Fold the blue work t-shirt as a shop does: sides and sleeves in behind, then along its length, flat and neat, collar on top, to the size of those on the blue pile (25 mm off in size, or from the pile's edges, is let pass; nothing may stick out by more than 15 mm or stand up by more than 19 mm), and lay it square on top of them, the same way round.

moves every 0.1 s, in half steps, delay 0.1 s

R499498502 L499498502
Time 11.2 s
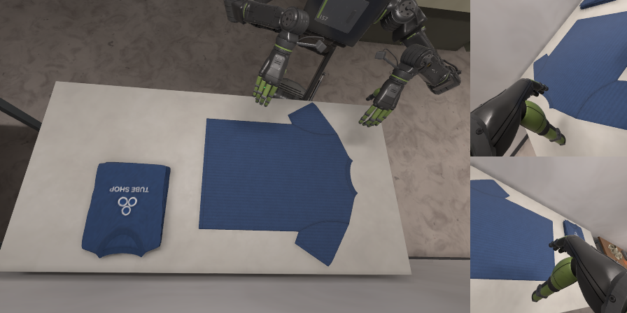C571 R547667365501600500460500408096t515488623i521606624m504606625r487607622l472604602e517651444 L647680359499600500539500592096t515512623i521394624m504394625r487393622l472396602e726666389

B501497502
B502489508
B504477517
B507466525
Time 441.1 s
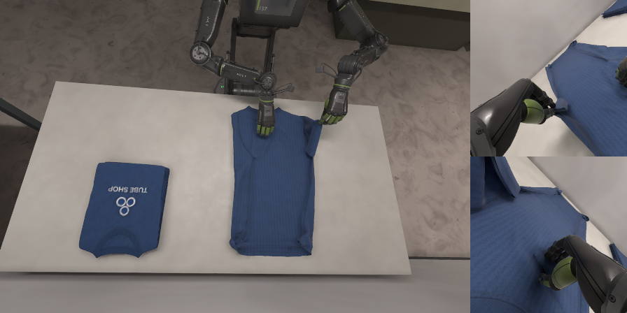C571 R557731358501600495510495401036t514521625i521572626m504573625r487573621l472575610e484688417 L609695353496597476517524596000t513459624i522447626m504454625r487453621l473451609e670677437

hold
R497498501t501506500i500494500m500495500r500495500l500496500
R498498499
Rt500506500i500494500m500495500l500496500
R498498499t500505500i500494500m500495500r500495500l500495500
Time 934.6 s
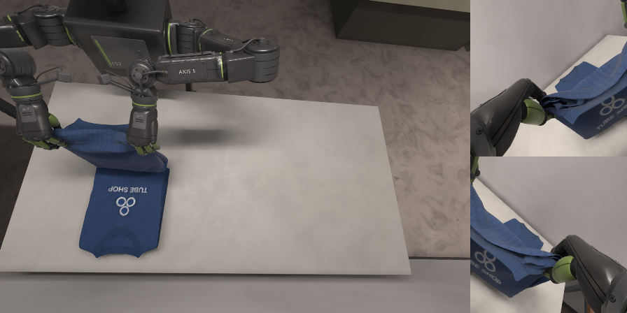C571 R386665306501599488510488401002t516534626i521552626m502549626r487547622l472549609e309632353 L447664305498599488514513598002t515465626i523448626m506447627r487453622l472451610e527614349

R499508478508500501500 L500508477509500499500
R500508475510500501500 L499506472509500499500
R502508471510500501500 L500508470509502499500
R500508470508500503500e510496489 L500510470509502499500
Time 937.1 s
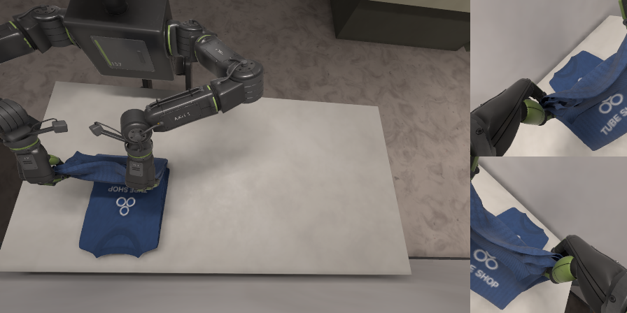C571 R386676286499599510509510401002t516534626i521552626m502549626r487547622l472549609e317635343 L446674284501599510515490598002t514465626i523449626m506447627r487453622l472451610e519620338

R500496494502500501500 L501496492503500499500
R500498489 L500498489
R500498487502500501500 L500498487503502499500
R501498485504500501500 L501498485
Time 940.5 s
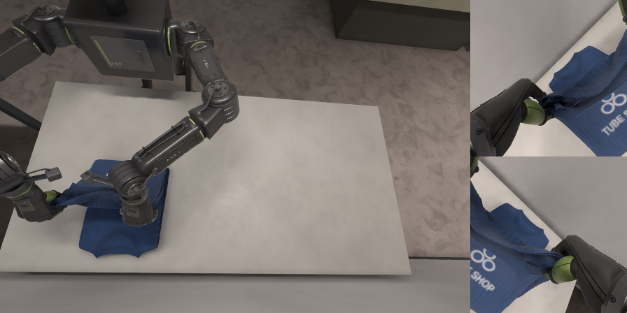C571 R385683264497596528508528404002t516534626i521552626m502549626r487547622l472549609e334638331 L445682262504596528515472595002t514464626i523449626m506447627r487453622l472451610e502629326

R500516481506500500500 L500516481507500498500
R500520481506500502500 L500520483506500500500
R500522481506500502500 L500524483504500499500
R500522481504500501500 L500524483505500498500
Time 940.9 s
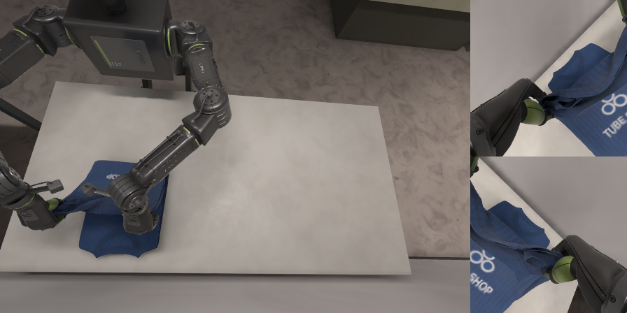C571 R385688260497594533508533406002t516534626i521552626m502549626r487547622l472549609e339640328 L445686258505594532515467593002t514464626i523449626m506447627r487453622l472451610e497633324

R500522483504500499500 L502522484505500498500
R499522485506500500500 L501522485504500499500
R499520485506500502500 L501522485504500499500
R500520487504500501500 L503522486504500499500
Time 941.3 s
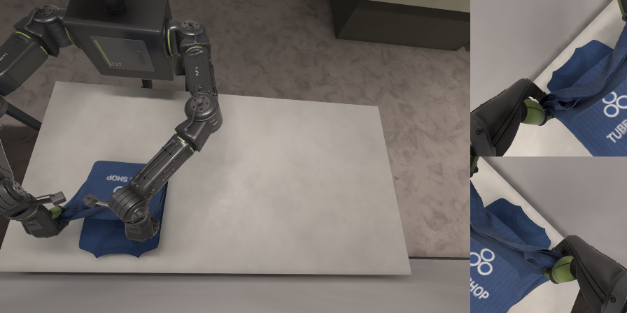C571 R385693256497593537508537407002t516534626i521552626m502549626r487547622l472549609e345643326 L445692254506593536515463592002t514464626i523449626m506447627r487453622l472451610e490637322

R500520489504500501500 L501520490504500499500
R500518489504500501500 L501518492504500499500
R501516492 L498516493503502499500
R499512496502500501500 L500514494503502499500
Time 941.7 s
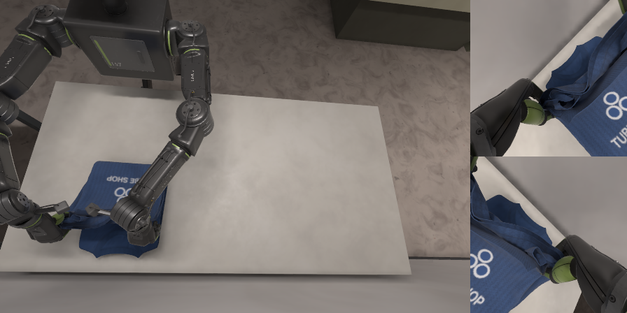C571 R385698253496592540508540409002t517534626i521552626m502549626r487547622l472549609e350646324 L445696251506592539515460591002t514464626i523449626m506447627r487453622l472451610e485641320

R498506499
L501500503
hold
hold
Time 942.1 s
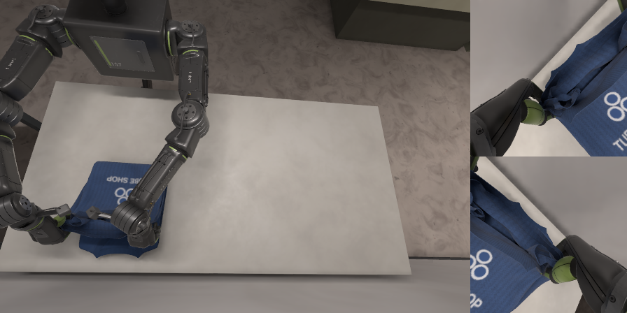C571 R385699252496592540508540409002t517534626i521552626m502549626r487547622l472549609e351646324 L445698250506591540515459590002t514464626i523449626m506447627r487453622l472451610e483642320

hold
hold
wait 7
R500502500 L501500503
R501506498 L502506501
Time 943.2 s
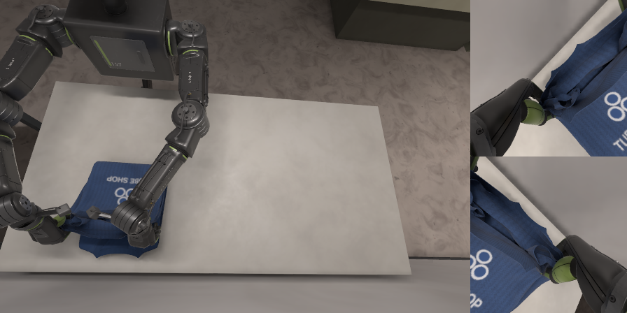C571 R385699252496592540508540409002t517534626i521552626m502549626r487547622l472549609e352647324 L445698250507591540515460590002t514464626i523449626m506447627r487453622l472451610e483642320

R501508498 L501510498
R501510498 L501512498
R499512497 L501512498
R499514497 L501512498
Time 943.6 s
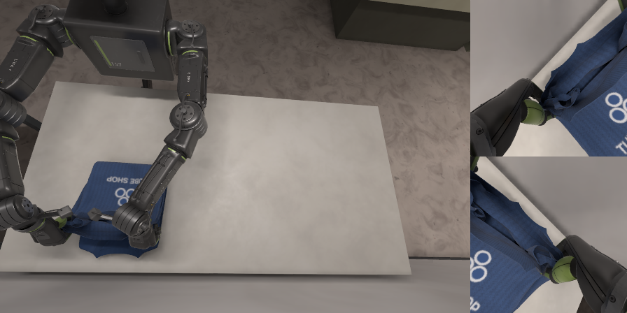C571 R385701251496592540508540409002t517534626i521552626m502549626r487547622l472549609e354648324 L445700249507591540515459590002t514464626i523449626m506447627r487453622l472451610e480645320

R501514498 L501514498
R501514498 L503516499498500499500
R501514498498500499500 L501516498
R501514498496500499500 L501514498497500501500
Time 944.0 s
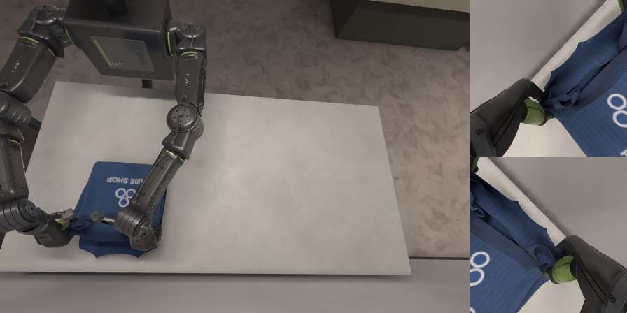C571 R385705250496592540508540409002t517534626i521552626m502549626r487547622l472549609e355650323 L445704247507592539515460590002t514464626i523449626m506447627r487453622l472451610e478647320

R499514497 L500512500496500501500
R498512499497500501500 L502512501
R502510501 L502512501498500499500
R500508500498500499500 L501508503
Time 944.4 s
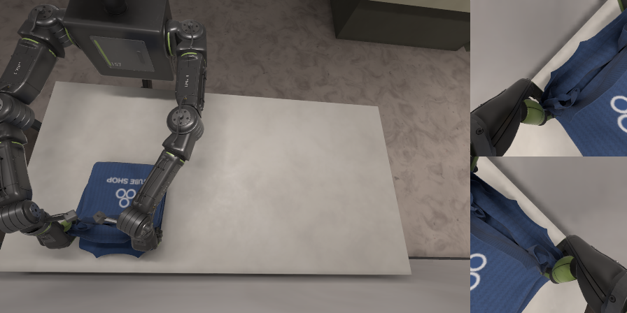C571 R385709248496592538508538408002t517534626i521552626m502549626r487547622l472549609e356652323 L445707246506592538515462591002t514464626i523449626m506447627r487453622l472451610e478649320

R499504502498500499500 L501502503
hold
hold
L502498507
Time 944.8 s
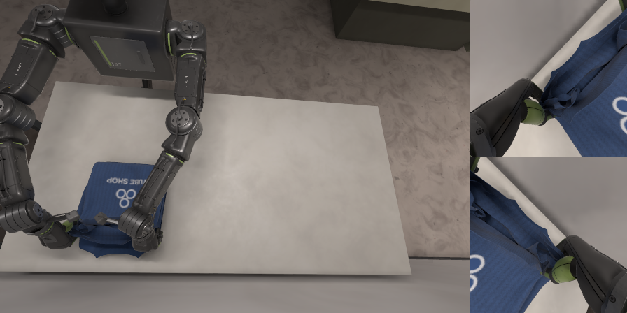C571 R385710248497593537508537408002t517534626i521552626m502549626r487547622l472549609e355652323 L445708245506593537515462591002t514464626i523449626m506447627r487453622l472451610e477650320

hold
hold
hold
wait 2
R500496506 L502496507
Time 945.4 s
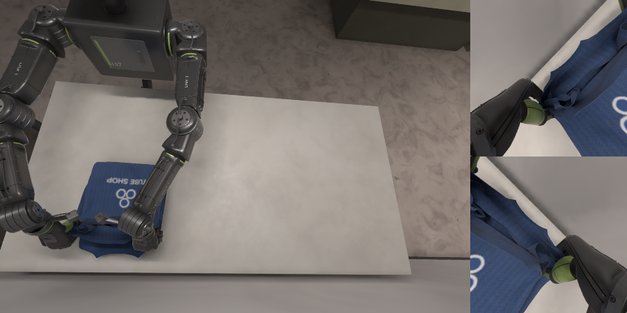C571 R385710248497593537508537408002t517534626i521552626m502549626r487547622l472549609e355652323 L445708246506593537515462591002t514464626i523449626m506447627r487453622l472451610e478650320

hold
hold
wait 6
L501498504
Li498509496m499503497r501494500l500497500
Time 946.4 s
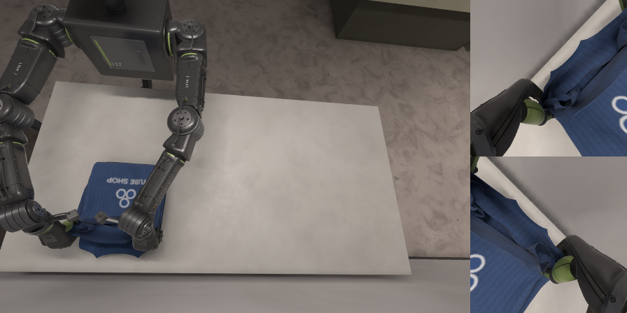C571 R385710248497593537508537408002t517534626i521552626m502549626r487547622l472549609e355652323 L445708246506593537515462591002t514464626i523449626m506447627r487453622l472451610e479649320

Li499494502m499494500l499495500
Li498494502m499494500r501494500l497489503
Li498489502m500491502r501487504l497489502
Li497490501m500490501r501487504l498488502
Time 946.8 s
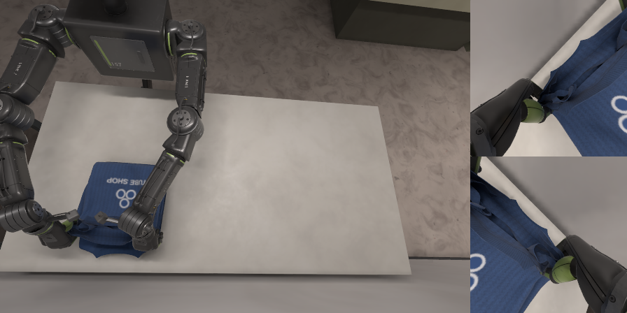C571 R385710248497593537508537408002t517534626i521552626m502549626r487547622l472549609e355652323 L445708246506593537515462591001t515448621i522430629m504433629r488444623l470440612e478649320

Li498488500m500491500r501487503l499488501
Li499490499m500491500r500487502l499488500
Li500491499m500490500r500487502l500488499
Li500491499m500490500r500487501l501488498
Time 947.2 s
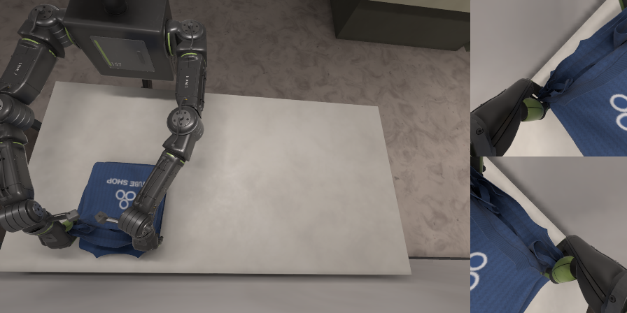C571 R385710248497593537508537408002t517534626i521552626m502549626r487547622l472549609e355652323 L445708246506593537515462591005t517436615i521413629m504419630r489426627l468425612e478649320

Li500492498m500490499r500488500l501488498
Li500492498m500490499r499490499l502488497
Li500492498m500490499r499490499l503488496
Li500492498m500490498r499490498l504490496
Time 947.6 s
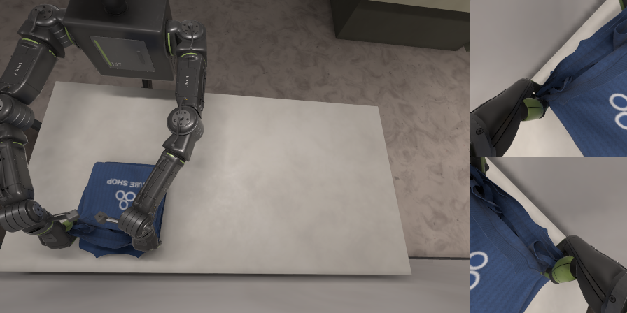C571 R385710248497593537508537408002t517534626i521552626m502549626r487547622l472549609e355652323 L445708246506593537515462591011t518431611i521404627m504406629r488412627l471409609e478649320

Ri499487495m502495497r500504500l500503500 Li500492498m500491498r500490498l502492496
Ri499506501m501507500r501506500l499505500 Li500493497m500491497r500491498l500492496
Rr501506500l496511503 Li500495498r500491497l499493497
Ri499512502m502507500r501511503l497511503 Lr499491497l499494497
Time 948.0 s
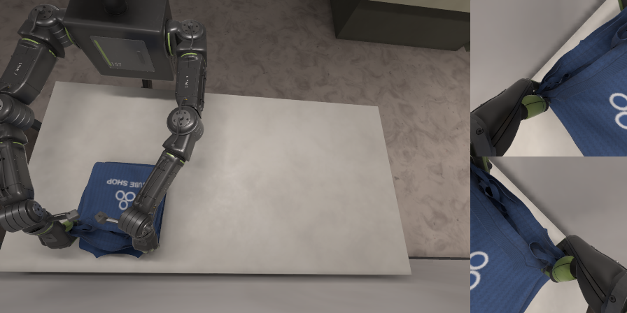C571 R385710248497593537508537408001t517546622i520565629m502560628r488552622l470555610e355652323 L445708246506593537515462591017t519427608i521396624m504395625r488399624l473399604e478649320

Ri500514501m502508501r501513504l498511502 Li500502501l499496498
Ri500513500m502509501r501513504l498512501
Ri500510500m502509501r501513503l499512500 Li500501501
Ri500509499m501509500r500513502l500512500 Li500498499
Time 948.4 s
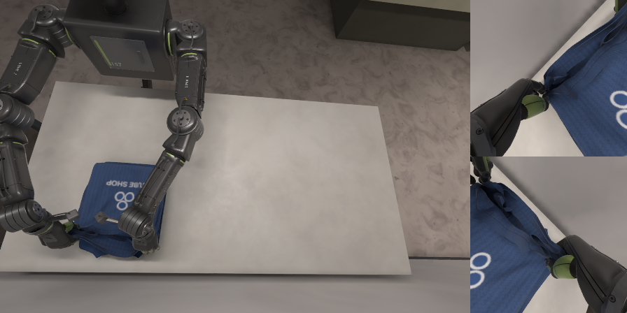C571 R385710248497593537508537408003t519561615i520585629m504574630r489569627l467571612e355652323 L445708246506593537515462591016t519426608i521396625m504394625r487393622l472396602e478649320

Ri500510499m500509500r500511501l500512499
Ri501511497m500509499r500510500l501512498
Ri501509498m500509499r500509499l502512497
Ri500508498m500509499r499508499l502512496
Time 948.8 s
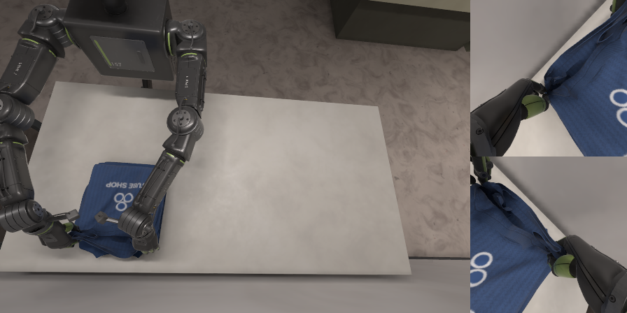C571 R385710248497593537508537408008t519568611i521597627m504586629r489583628l468586610e355652323 L445708246506593537515462591015t519426608i521398626m504394625r487393622l472396602e478649320

Ri500508498m500510499r499509499l503512496
Ri500506498m500510498r499509498l503512495
Rm500509498r500509498l502509496
Rm500509498r500509498l501506497
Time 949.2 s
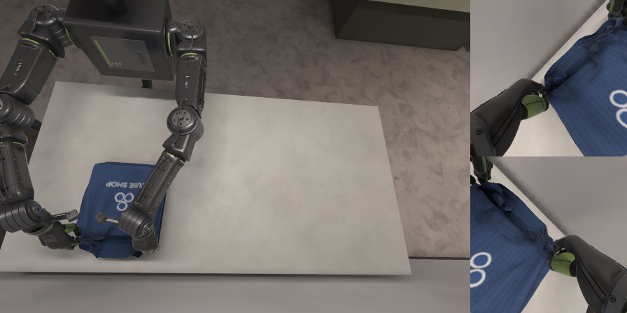C571 R385710248497593537508537408016t519570609i521604625m504598627r488594625l472601604e355652323 L445708246506593537515462591015t519426608i521398626m504394625r487393622l472396602e478649320

Rm500508498r500510497
Rr499509497l500502499
Rm500503499r499507497
hold
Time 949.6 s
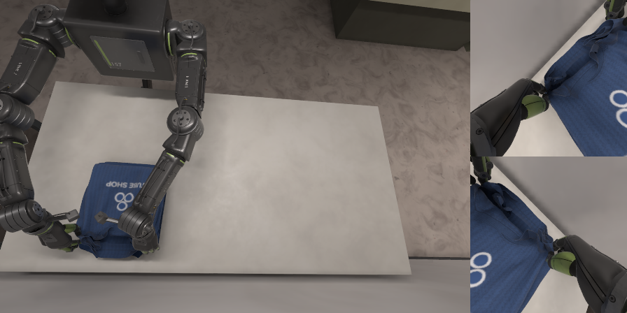C571 R385710248497593537508537408020t519570609i521605624m504606625r487605622l472604602e355652323 L445708246506593537515462591015t519426608i521398626m504394625r487393622l472396602e478649320

hold
hold
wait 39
L501498504497500501500
R500496500496500499500 L501496503496500501500
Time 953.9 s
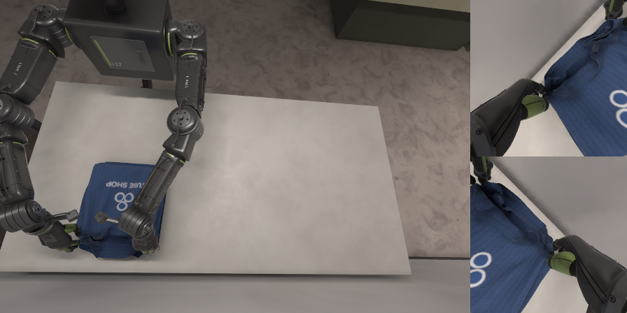C571 R385710248497593537508537408020t519570609i521605624m504606625r487607621l472604602e355652323 L445709246506593537515463592015t519426608i521398625m504394625r487393622l472396602e479649320

R501494498492500499500 L503494499493500502500e506490502
R499492496490500499500 L504492495491500501500
R498490495490500499500 L504490495489498502500
R496490492487500500500 L502488494489500502500
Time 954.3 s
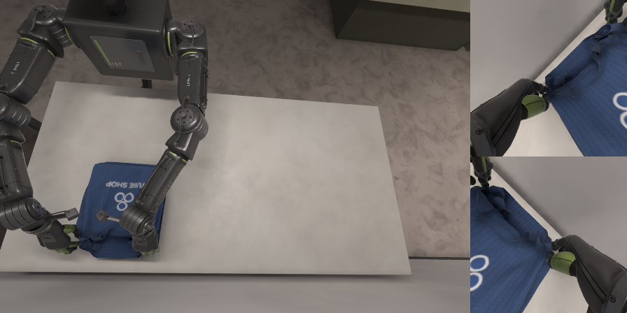C571 R384709246498595531508531405020t519570609i521605624m504606625r487607621l472604602e352652324 L445708244505595531515469594015t519426608i521398625m504394625r487393622l472396602e483647320

R498488493487500500500e489492500 L503486491487500502500
R499486491488500498500 L503486491487500502500
R497482490486500497500 L503484491487500502500
R497480490485500499500 L502480488486500504500
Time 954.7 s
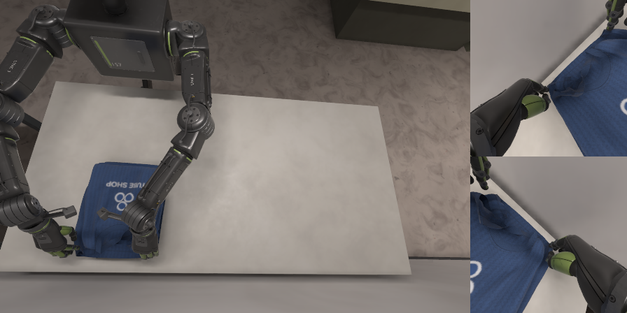C571 R384706243499598521508522403020t519570609i521605624m504606625r487607621l472604602e348650325 L446705241504598521516478596015t519426608i521398625m504394625r487393622l472396602e487645320

R496478488485500499500 L504478489486500504500
R496476488485500499500 L506476489487500502500
R497474490487500500500 L505476491487500502500
R498474495488500498500 L504474495489500502500
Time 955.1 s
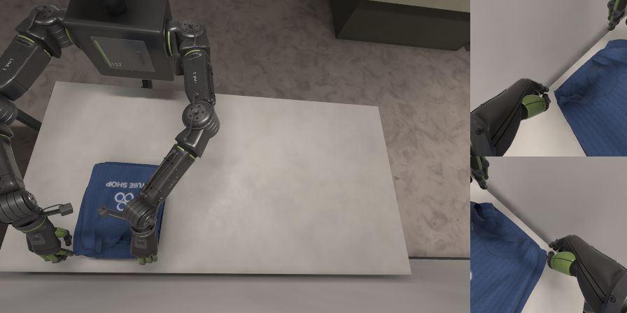C571 R383702240499599511508511401020t519570609i521605624m504606625r487607621l472604602e345649326 L446700238502599511516489598015t519426608i521398625m504394625r487393622l472396602e491643321

R498474499490500499500 L503474499489500502500
R497476501492500499500 L502474501491500501500
R499476504492500499500 L503476503493500502500
R499476504494500500500 L501476503493500502500
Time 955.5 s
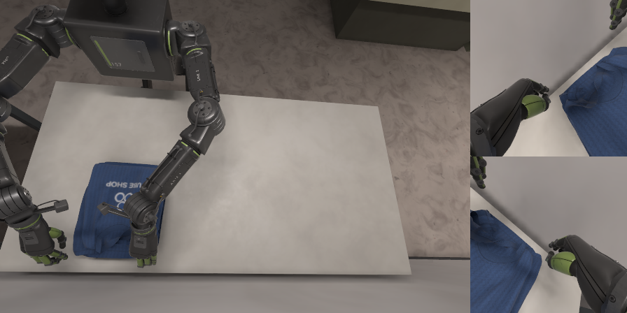C571 R382697239499600504508504400020t519570609i521605624m504606625r487607621l472604602e341647327 L447695237500600504516495599015t519426608i521398625m504394625r487393622l472396602e495640322

R499478504494500500500 L501478503494500500500
R499480504 L501480503496500501500e499486502
R499484504496500499500 L501482503496500501500
R501490503
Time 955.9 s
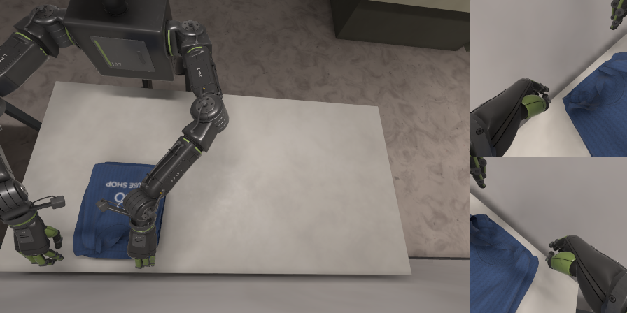C571 R382693239500600500508500400020t519570609i521605624m504606625r487607621l472604602e339645328 L447691237500600500516500599015t519426608i521398625m504394625r487393622l472396602e496636323

R501496503 L501496504
hold
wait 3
L499498502
hold
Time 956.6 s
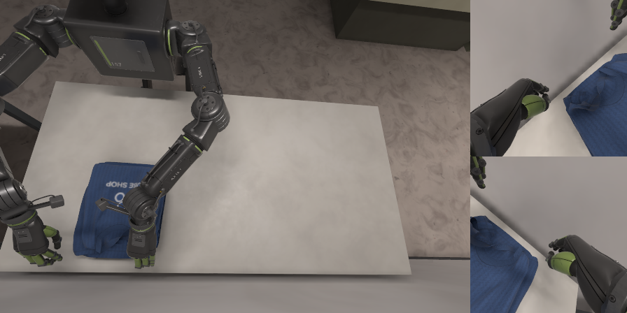C571 R382692239500600500508500400020t519570609i521605624m504606625r487607621l472604602e339645328 L447691237500600500516500599016t519426608i521398625m504394625r487393622l472396602e496636323

L499498502
hold
hold
R500498513498498499500t498482509i500488502m500479500r500479501l500486506 L500498513497500501500t498516509i500509501m500521500r500521500l500513506
R500498523t501437517i500494501m500490500r500492501l500493504e483494507 L500498523t496557518i500503500m500509500r500510500l500507504
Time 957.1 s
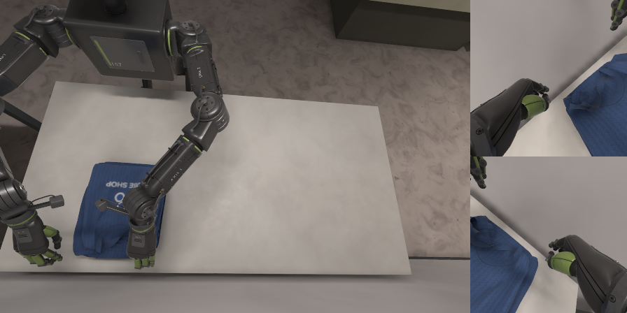C571 R382693240500600500509500400020t519560615i521597627m504595626r487595622l472597606e338645329 L447691238500600499516501599016t518435613i521404627m504406626r487405622l472403606e497636323

R500498530496500501500t497429514i500504498m500505499r500505500l500504498 L502496530497500501500t500576515i500494498m500494500r500494499l500497498
R501496532496498501500t498443505m500514500r500511499l500508496 L503496533496500501500t501564505r500488499
R498498535496498499500t496470497r500508499l500506497 L504500536496502501500t498537497r500492499
R499498538496498499500t495486497 L501498539496502501500t495516496r500497500
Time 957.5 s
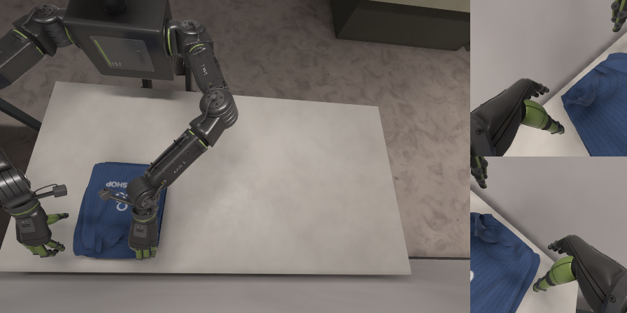C571 R382692246500600497510497401094t517494625i521601626m504606626r487605622l472602603e331644332 L447691244499600497517503598096t518506625i521397625m504394626r487395621l472399604e504633326

R501500540496498499500t499494498 L501498540496502501500t497506498
R500500542496498501500t500497499 L502498543496502501500
R499500544496498501500 L504498544496502501500
R500500547496498499500 L503498546496502501500e524490515
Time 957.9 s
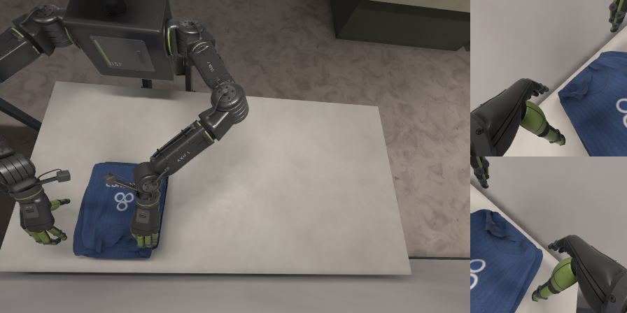C571 R382693255501600493511493401096t515488623i521601626m504606626r487607622l472604602e324645336 L448691252499600493518507598096t515512623i521397625m504394626r487393622l473399604e511631329

R500500547496498499500e472498520 L502500547496500501500e524488517
R498500548496498499500e474496520 L502498549495500502500e526490518
R500498549494498498500 L502500549495502502500
R500500549494496500500 L502498549496502501500
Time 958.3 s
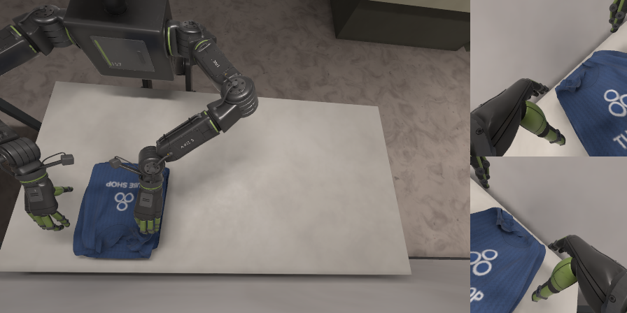C571 R382693265502599489512489401096t515488623i521601626m504606626r487607622l472604602e317645341 L448692263497599489519512597096t515512623i521397625m504394626r487393622l473399604e517629334

R500500549496496501500 L502500549496502501500
R499500551496498499500 L502500549496502501500
R502500549496498499500 L504500550496502501500
R500500549496498499500 L504498550496502501500
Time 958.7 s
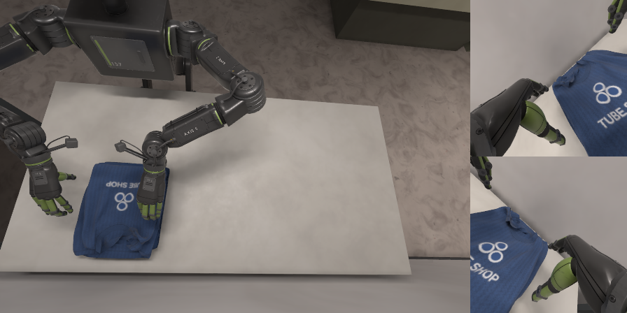C571 R382693275503599485514485402096t515488623i521601626m504606626r487607622l472604602e312646346 L449692273497599485520515597096t515512623i521396625m504394626r487393622l473399604e523630337

R500500547494498498500e480500521 L502498547496502501500e518498515
R501500545494498500500 L500500547496502501500e517500512
R499500544496498501500 L501500545496502501500e517502512
R500500542496498499500 L504500544496502501500e515502512
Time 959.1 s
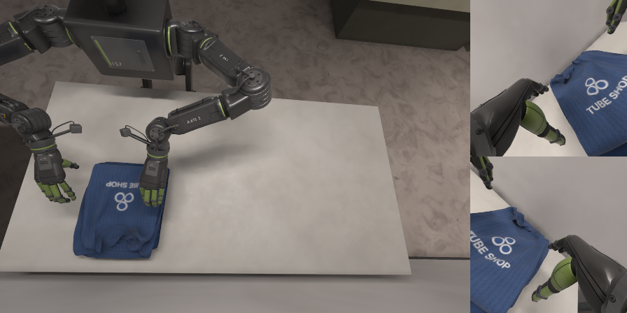C571 R382694285503598480516480403096t515488623i521601626m504606626r487607622l472604602e307646351 L449692283496598481521519596096t515512623i521396625m504394626r487393622l472399604e527630340

R501500540496498499500 L503500539496500501500
R499500538 L501500539497500501500
R500500536497498501500 L502500537497502501500
R499498532496498501500 L501500532496502501500
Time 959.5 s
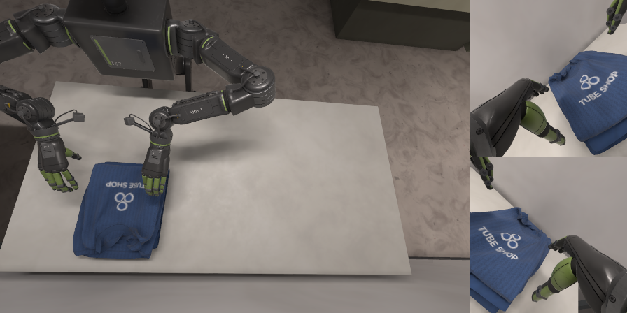C571 R382694293504597478517478404096t515488623i521601626m504606626r487607622l472604602e304647354 L449693291495597478522523595096t515512623i521396625m504394626r487393622l472399604e530631343

R501498528496498499500 L503500529
R501500526498498499500 L502498524
L501498515
L500498506497502501500
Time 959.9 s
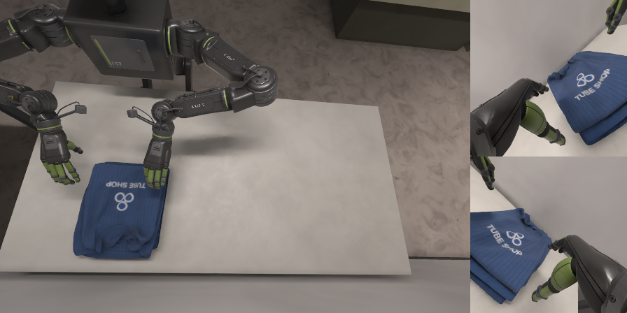C571 R382694298504597476518475405096t515488623i521601626m504606626r487607622l472604602e303648357 L450693296495597477522524595096t515512623i521396625m504394626r487393622l472398604e532632344

R499498502
L499498502500500500500
L499498502
hold
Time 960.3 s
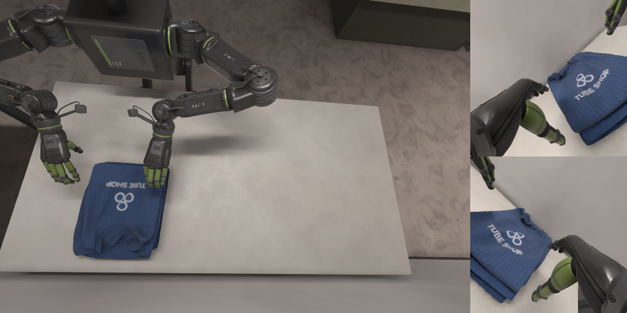C571 R382694298504597476518476405096t515488623i521601626m504606626r487607622l472604602e303648357 L450693296494597476523525594096t515512623i521396625m504394626r487393622l472398604e532632344

hold
R502498501 L502500501
hold
R502500501
hold
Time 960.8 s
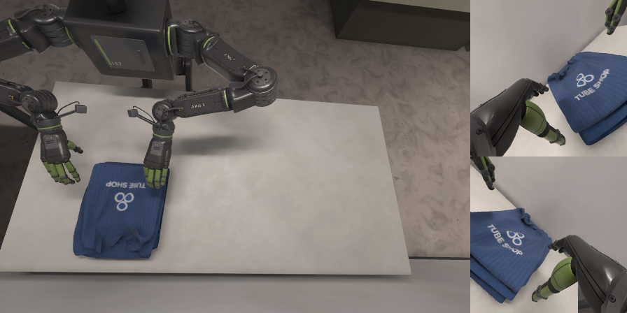C571 R382694297504597476518476405096t515488623i521601626m504606626r487607622l472604602e303648356 L450693296494597476523525594096t515512623i521396625m504394626r487393622l472398604e532632344

R499498502
hold
hold
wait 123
R510510508498500499500t500516502i500491500m500488500r500488500l500491505 L491510507497500501500t500483502i500512501m500512500r500512500l500510505
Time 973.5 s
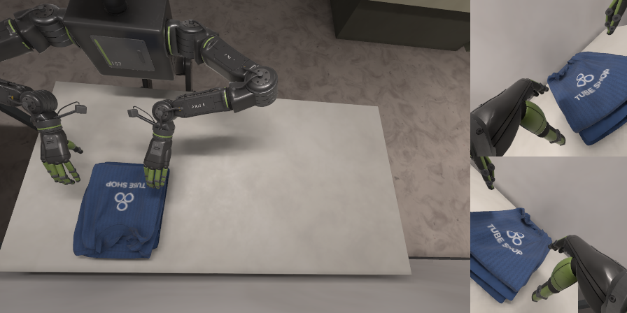C571 R382694297504597476518476405096t515488623i521601626m504606626r487607622l472604602e303648357 L450693296494597476523525594096t515512623i521396625m504394626r487393622l472397603e532632344

R521522514494498498500 L481522512496500501500e486510480
R526528518492498497500t500514500i500491499m500489499r500489500l500491504 L476528515493502502500t500486501i500511500m500511500r500511500l500510504e479514476
R526530518492498497500t500501500i500500499m500500499r500495500 L476530515493502502500t500497499i500502499m500509499r500509500
R528532518492498499500t500507500i500497500m500496500r500493500l500495502 L476530515493502502500t500498500i500503500m500505500r500505500l500503501
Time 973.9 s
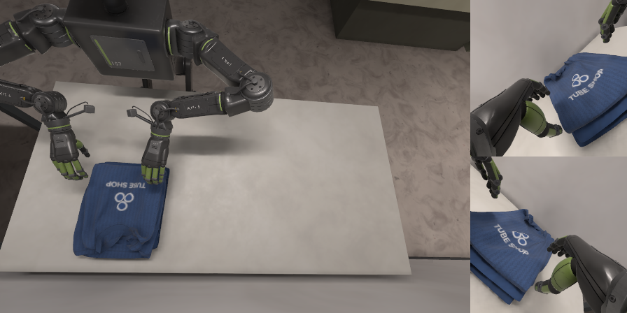C571 R387700300506596472519471406074t515504625i521591625m504594625r487593622l472594607e305653354 L445699298493596472523529593071t515495625i521409626m504408625r487408622l472409608e528636339

R526534518492498499500t500502500i500496500m500495500r500496500 L476532515491502501500t500499500i500503500m500504500r500504500
R524532517491498497500r500496500 L480530514490502503500t500494500i500502500m500500501
R517530517491498497500t500501500i500499500m500499500e509526493 L483530513490502503500t500499500i500502500m500502500
R511526512488498498500t500512499i500494500m500497500 L492526510487502502500t500495500i500502500m500503500
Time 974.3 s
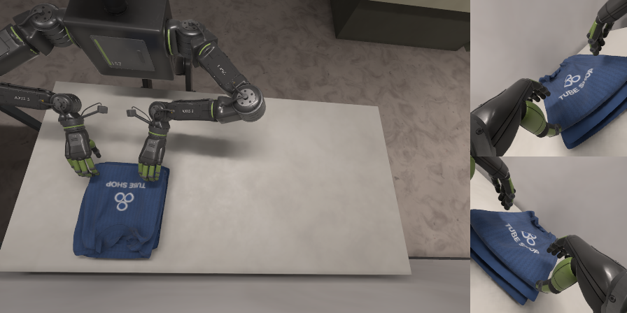C571 R392708303508593465520464409067t515507625i520588625m504590625r487588622l472590609e308660351 L440706300491594466524535590065t515492625i521412626m504411626r487411622l472410609e523644334

R504522508484498497500t500499500i501500500m500499500 L497522508484502503500t500502500i500501500m500501500
R500520506482500496500t500496500m500498500 L502520505483500505500
R498520506482500496500i500502500e500520506 L504520506481500506500e498534499
R498518506480500495500e497532514 L504518506481500506500
